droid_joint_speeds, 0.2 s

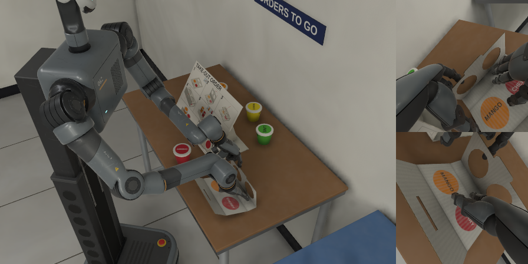R joints 30 14 -53 68 36 -65 -12, 510 -45 34, -21 -36 -91, 47 78 -41, 48, tips 71 87 86, 34 145 94, 6 158 95, -22 148 93. L joints 11 20 -44 95 -1 -81 73, 496 113 101, -20 -9 -98, -88 -41 22, 58, tips 17 4 123, 28 -97 125, 6 -44 75, -13 -40 67. Torso joints 871. Base. Camera 665 -997 1287, -18 72 -67, 98 21 -4

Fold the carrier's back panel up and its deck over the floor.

[-0.01, 0.01, 0.00, 0.03, -0.01, 0.00, 0.00, 0.52, 0.000, 0.000, 0.000, 0.000, 0.000, 0.000, 0.000, 0.000, 0.000, 0.000, 0.000, 0.000, -0.03, 0.00, -0.04, 0.03, -0.08, 0.01, 0.04, 0.41, 0.000, 0.000, 0.000, 0.000, 0.000, 0.000, 0.000, 0.000, 0.000, 0.000, 0.000, 0.000, 0.000, 0.000, 0.000, 0.00]
